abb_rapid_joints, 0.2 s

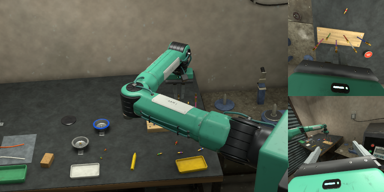R joints 29 22 -1 134 -92 73 -16, 467 -105 393, 29 96 -7, 96 -28 4, 110. L joints 49 84 -50 81 -94 88 -151, 494 693 142, 0 0 -100, -55 84 0, 16. Torso joints 653. Camera -932 -113 1280, 68 47 -57, 54 -84 -4
T_ROB_R: MoveAbsJ [29.0,22.1,-0.9,133.9,-92.1,73.3,-16.2], vmax, fine, tool0;
T_ROB_R: g_MoveTo 110.0;
T_ROB_L: MoveAbsJ [49.0,83.8,-50.1,81.2,-93.8,88.0,-151.0], vmax, fine, tool0;
T_ROB_L: g_MoveTo 16.1;
Set_torso [653.1];

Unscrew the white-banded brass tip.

T_ROB_L: MoveAbsJ [48.8,83.9,-50.0,81.3,-93.8,88.1,-163.3], vmax, fine, tool0;
T_ROB_L: g_MoveTo 3.8;
